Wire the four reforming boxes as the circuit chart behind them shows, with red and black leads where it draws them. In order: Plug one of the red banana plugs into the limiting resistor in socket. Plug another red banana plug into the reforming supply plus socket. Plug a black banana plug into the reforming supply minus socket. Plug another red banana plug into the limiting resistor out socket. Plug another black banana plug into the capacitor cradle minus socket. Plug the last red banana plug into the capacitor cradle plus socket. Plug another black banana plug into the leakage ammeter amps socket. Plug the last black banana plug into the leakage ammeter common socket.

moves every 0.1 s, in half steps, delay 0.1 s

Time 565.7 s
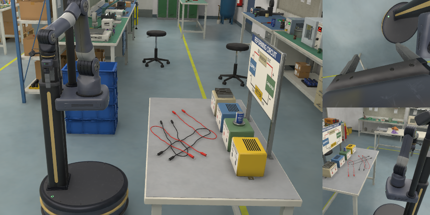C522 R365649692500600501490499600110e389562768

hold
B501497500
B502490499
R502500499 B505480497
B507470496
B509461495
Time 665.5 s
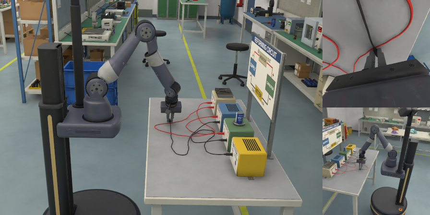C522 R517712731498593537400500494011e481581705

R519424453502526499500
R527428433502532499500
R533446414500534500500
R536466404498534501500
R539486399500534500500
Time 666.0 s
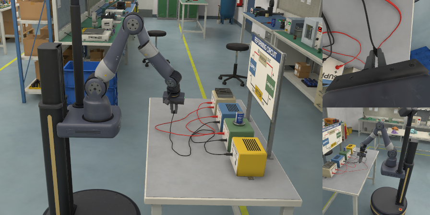C522 R524693714508593537402500522011e467571694

R539496399500534500500
R538502397500534500500
R539502399500532500500
R540502397497532499500
R537502396497534499500
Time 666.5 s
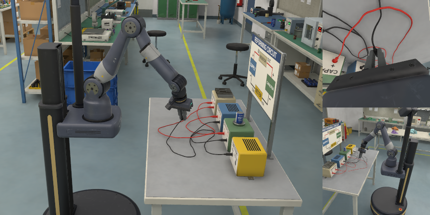C522 R534692689518592534413499549011e470574684

R537502400500534500500
R538502397500534500500
R538502397499534498500
R539500399499534498500
R539500395498534501500
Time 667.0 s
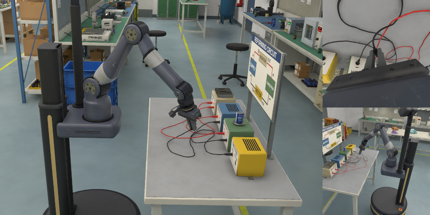C522 R546693657529592525436500577011e475581670

R536502398498534501500
R536502398499534498500
R538502397499534498500
R540504399500534500500
R542510402500534500500
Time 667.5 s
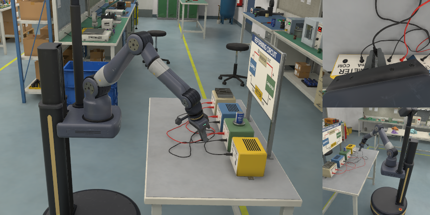C522 R556694631535593515461500592011e479589660

R548520407497532499500
R550530414497532499500
R547534436499528498500
R540534458499522498500
R529528475499516498500
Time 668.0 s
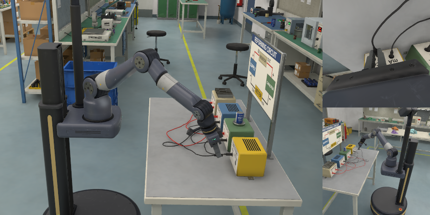C522 R570702606538593503492500600011e488610649

R519520487499512498500
R509508495
R502500499
hold
hold
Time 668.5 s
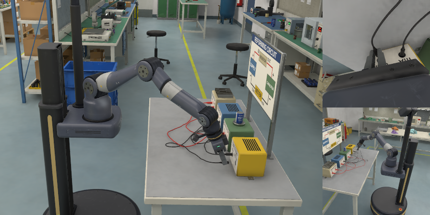C522 R574706603538592500499500600011e490614648

hold
hold
R497496503
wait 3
R506500500
R515500499
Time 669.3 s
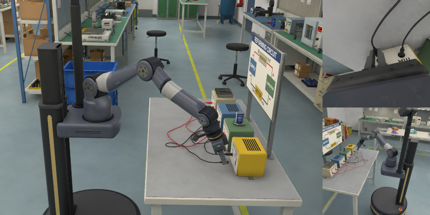C522 R574705603538592500499500600011e490613649

R517500500499500498500
R515498501
R511496502
R509498501
R506498500
